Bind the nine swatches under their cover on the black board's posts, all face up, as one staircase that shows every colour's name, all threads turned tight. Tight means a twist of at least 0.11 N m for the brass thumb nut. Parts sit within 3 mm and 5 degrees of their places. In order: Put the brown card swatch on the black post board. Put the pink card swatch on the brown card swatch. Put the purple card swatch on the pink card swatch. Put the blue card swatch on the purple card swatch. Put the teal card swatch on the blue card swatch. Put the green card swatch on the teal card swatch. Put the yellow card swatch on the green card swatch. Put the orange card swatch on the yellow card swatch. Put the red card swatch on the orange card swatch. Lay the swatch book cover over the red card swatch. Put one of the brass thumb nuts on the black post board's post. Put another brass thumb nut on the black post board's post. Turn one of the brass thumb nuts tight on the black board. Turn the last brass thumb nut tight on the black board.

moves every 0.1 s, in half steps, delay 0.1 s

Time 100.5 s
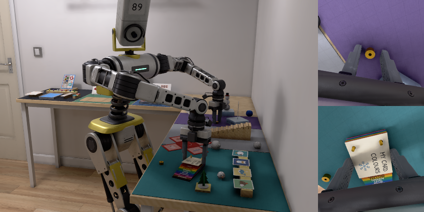C513 R535617522497600494587500450069e472539501 L586622666500600500576500565036e539543715

hold
L500500500500500500500
hold
L500498500
R500488500 L500484500
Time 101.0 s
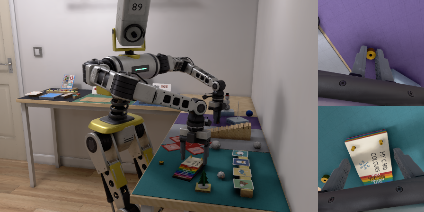C513 R535617521498600495587500450082e472539501 L586622666500600500575500566017e539543715

R498474501 L500466500
R496462502 L500436500
R488460503 L499410498
R462474507502500499500 L498394496500496500500
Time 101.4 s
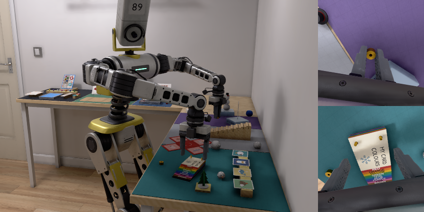C513 R533610522498600495587500450082e470536500 L586609666500600500575500566017e535543717

R434490512504498498500 L497392488500490500500
R408500514504498498500 L492398469500474500500
R396500516504498498460 L489410446500456500500
R405502517504498498460 L483430421501446502500
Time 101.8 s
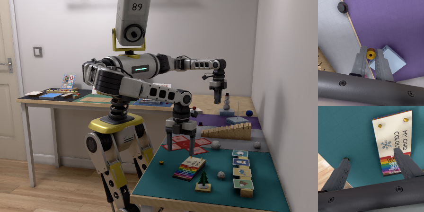C513 R518609524499600497587499451082e460534495 L585590662501600500565500576017e536543716

R424506514504498500465 L480452402501442502500
R448516510e461502490 L478474392500442500500
R470520506e481500497 L476490389498440501500
R486518503500500500500 L476500389498440501500
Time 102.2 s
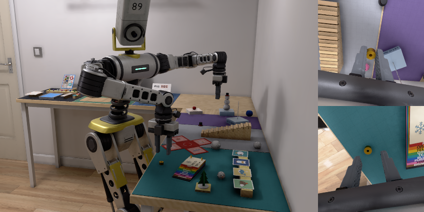C513 R504612527500600500588500452037e446534491 L579581638500600501523499597017e554534704

R496514500 L476502389498440501500
R500508500 L476500389497440499500
L476500389500440500500e559464407
L476500389500440500500e552462395
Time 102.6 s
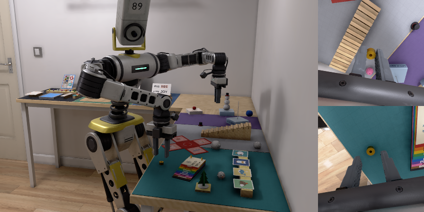C513 R503614527500600500588500452037e445535491 L575581617500600500486500599017e565530691

L478498388499440498500e542466392
L476500389497440499500e533474389
L476502389498438501500e523474391
L477502397498436501500e513482395
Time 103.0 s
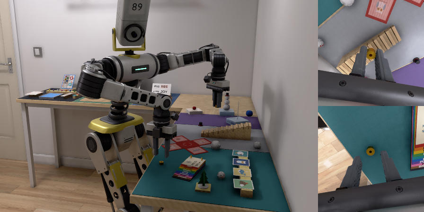C513 R503614527500600499588500452037e446536491 L569581590500600501440499580017e576521661

L481500411497436499500e505486412
R500500500 L488500440497454499500
L494500470500474500500
L498500490500488500500
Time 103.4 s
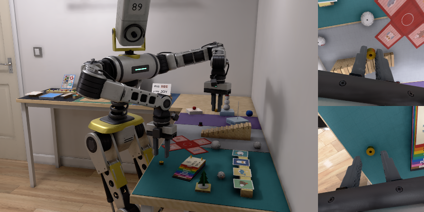C513 R503614527500600499588500452037e446536491 L566581576500600500417500555017e576519647

hold
hold
R500504500
R500512500
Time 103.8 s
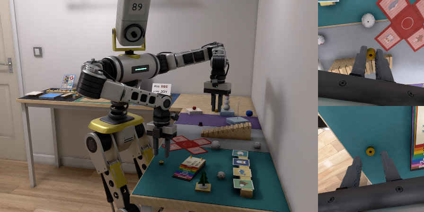C513 R503614527500600499588500452037e445536491 L566581576500600500415500553017e576519647

R499524503502500499500
R499532503
R500532500
R500526500
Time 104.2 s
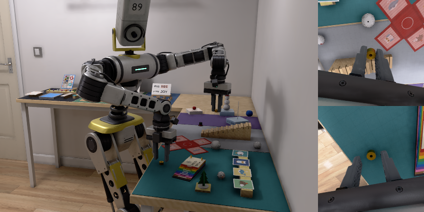C513 R503620527500600500588500452037e446539491 L566581576500600500416500554017e576519647

R500516500
R500508500500500500472
hold
hold
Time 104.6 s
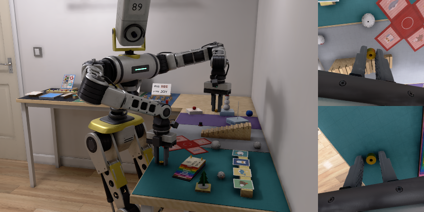C513 R503622527500600500588500452017e447540491 L566581576500600500416500554017e576519647

hold
R500498500
R500484500
R502466499
R504446500
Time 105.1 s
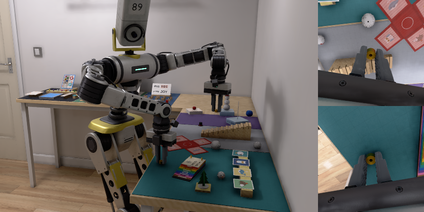C513 R503620527500600500588500452017e446540491 L566581576500600500416500554017e576519647

R513436499500504500500e502464499 Le500500500
R539448495500512500500
R567470490501520502500
R592490486501524502500
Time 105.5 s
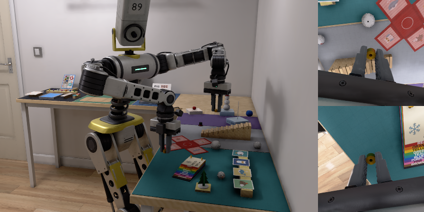C513 R511608526500600500584500445017e451533492 L566581576500600500416500554017e576519647

R606498485500526500500
R611502485497526499500
R607504487497526499500
R580514489499522498500
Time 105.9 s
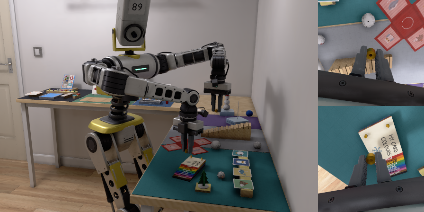C513 R534608523499600500571501430017e469535499 L566581576500600500416500554017e576519647

R549520493499516498500
R522518495
R508512499
hold
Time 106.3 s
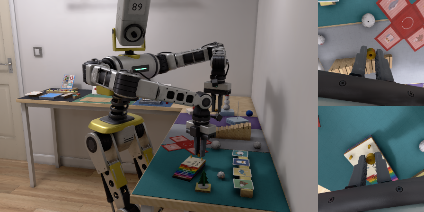C513 R540612522500600500566500425017e474538502 L566581576500600500416500554017e576519647

hold
hold
R501500502
R504502505
R507504508
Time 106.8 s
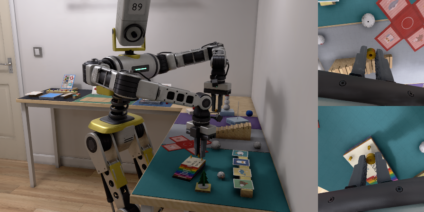C513 R541612523500600500566500425017e474538502 L566581576500600500416500554017e576519647

R511506511
R510506509
R507506506
R503506503
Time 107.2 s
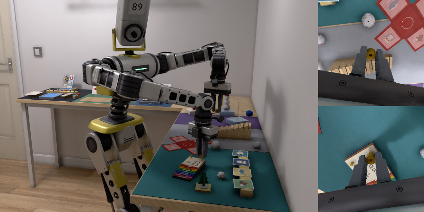C513 R543613524500600500566500425017e476539504 L566581576500600500416500554017e576519647

R501506502
R500508500
R500510500
R500508500
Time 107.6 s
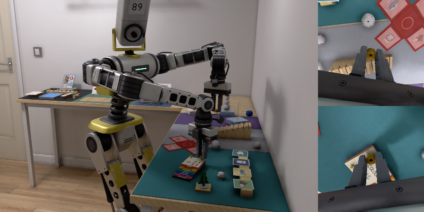C513 R543615525500600500566500425017e477540504 L566581576500600500416500554017e576519647

R500506500500500500510
hold
hold
hold
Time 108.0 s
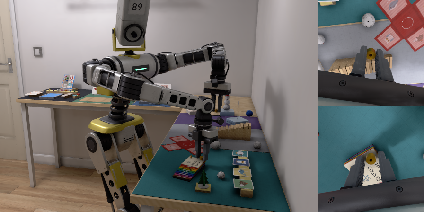C513 R543616524500600500566500425027e477541504 L566581576500600500416500554017e576519647

R500498500
R500490500
R500478500
R497474497501500497500 L498498496
R494478491504496494540 L494500490500502500500
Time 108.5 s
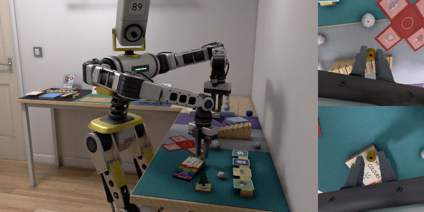C513 R543612524500600500566500425027e476539504 L566581576500600500416500554017e576519647

R485486478514490486540 L476500469500504500500
R475494465523484478540 L460500443500506500500
R462500455532480472527 L445502423500506500500
R458498450537480470500 L439508413500506500500
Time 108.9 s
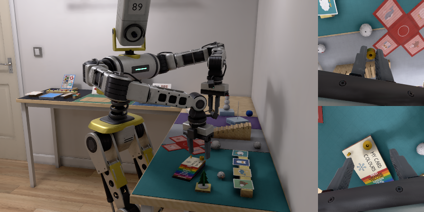C513 R537610518514598516574500433086e460541495 L558581565500600501418500557017e575519635

R457498448537482470500 L438520411500506500500e471502402
R460498449536482472500 L438532411498506501500
R462502455533482476500 L439546415
R466510460532484478500 L443558419498504501500
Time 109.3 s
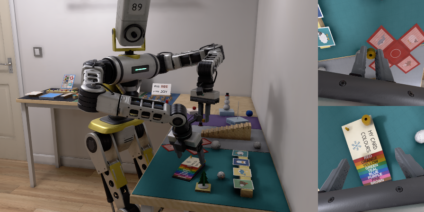C513 R529610507530585544582500443086e442549491 L545588546500600501420500560017e567522614

R470530469526486483500 L451570427499506498500
R478548477519486488500 L458580439499506498500
R489548489510490494500 L474580463498504501500e469542456
R497538497e511514506 L490574485498502501500
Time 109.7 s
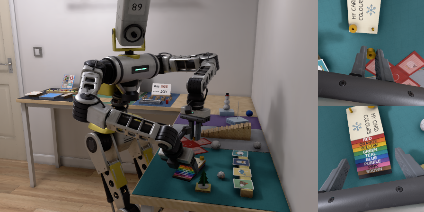C513 R524617502533575558587500450086e440555493 L536602534500600501422500563017e560529601

R500522500 L500554496
R501508502498500501478 L500534500
R501504502 L501516502
hold
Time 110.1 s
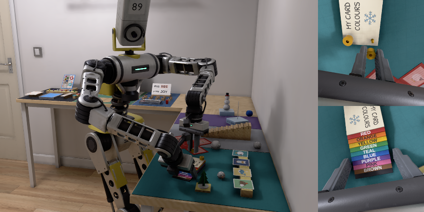C513 R524621502532574558587500451070e442557493 L535612533500600500422500563017e558536598

hold
hold
R499500498500500500492
hold
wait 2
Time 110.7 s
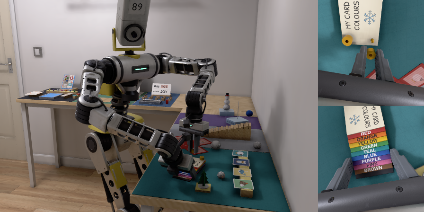C513 R524621502532575558587500451070e442557493 L535612533500600500422500563017e558535598

L498500496
L495502493
L491502489
L490504485
L490506487
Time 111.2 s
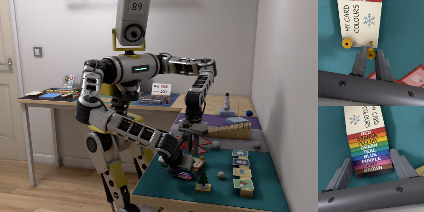C513 R524621502532575558587500451070e442557493 L534612531500600500422500563017e556536596

L492506490
L496506495
L499506498
L500508500
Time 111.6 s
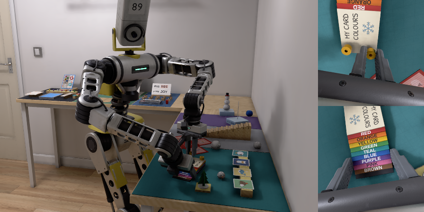C513 R524621502532575558587500451070e442557493 L533613530500600500422500563017e554537595

L500508500
L500508500
L500508500500508500500
L500504500500548500500
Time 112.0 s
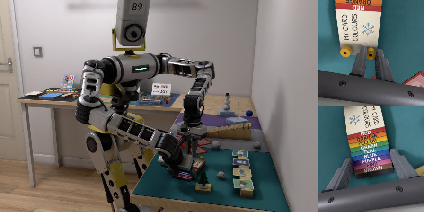C513 R524621502532575558587500451070e442557493 L533615530500600500423500563017e554539595

L498502501500592500500
L498500501501614502500
L499500503501618502500e499498498
L501500502500618500500
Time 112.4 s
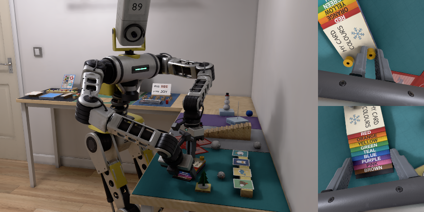C513 R524621502532575558587500451070e442557494 L533616530500600500478500598016e554540595

L501500502500620500500
L501500502500620500500
L501500502500618500500
L501500502500618500500e503498501
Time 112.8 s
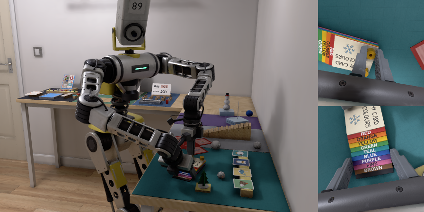C513 R524621502532575558587500451070e442557494 L533616530500600500561500579016e555541596

L501500502500618500500
L502500499502620499500
L502500499502620499500e497500499
L502500499500618500500
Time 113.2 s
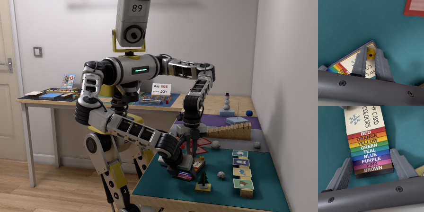C513 R524621502532575558587500451070e441558493 L533616530500600501600500504016e555541596

L502500499500618500500
L502500499500620500500e500500500
L502500499500620500500
L501500497500618500500
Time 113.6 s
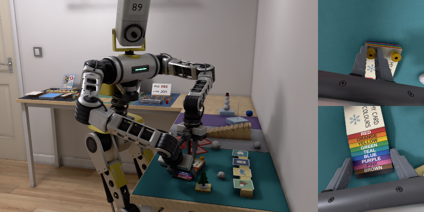C513 R524621502532575558587500451070e442557493 L533616530500600500575500434016e555541596

L499500498500618500500e500502500
L499500498500620500500
L499500498500620500500e500500500
L499500498500618500500
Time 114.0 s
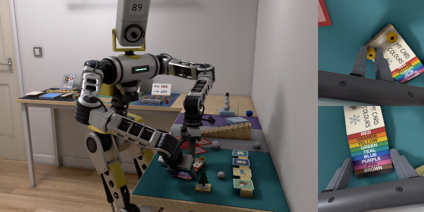C513 R524621502532575558587500451070e442557493 L533616530501600500497500400016e555542596

L499500498500618500500e496498495
L499500498500618500500
L500502500500620500500
L498502501502620499500
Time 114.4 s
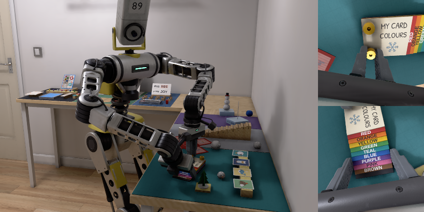C513 R524621502532575558587500451070e442557494 L533616530500600499415500447016e555542596

L498500501502610499500e498496496
L500500500500570500500
L500500500
L500500500500504500500
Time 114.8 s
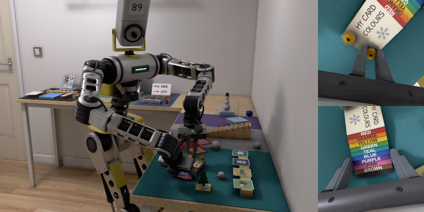C513 R524621502532575558587500451070e442557493 L533616530500600500400500507016e555542596

hold
L500500500500492500511
L500500500500450500500
L500500500500406500500
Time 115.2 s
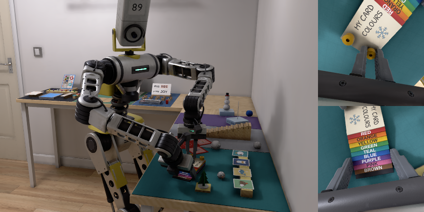C513 R524621502532575558587500451070e442557493 L533616530500600500400500502027e555542596

L502500499500384500500e500498500
L502500499500378500500
L500500500500378500500
L498500501500378500500e500498500
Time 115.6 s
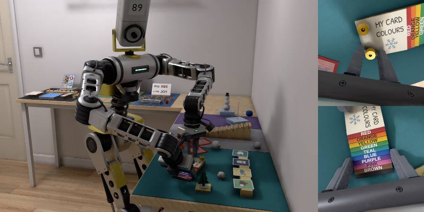C513 R524621502532575558587500451070e442558493 L533616529500600500432500427027e555543596

L500500500500378500500
L500500500500378500500e500494500
L500500500500378500500
L500500500500378500500
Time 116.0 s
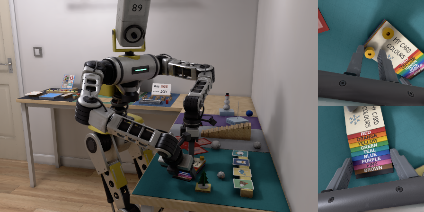C513 R524621502532575558587500451070e441558493 L533616530500600500515500401027e555542596

L500500500500378500500e497496499
L501500502500378500500
L498500501500378500500
L498502501500378500500e498496496
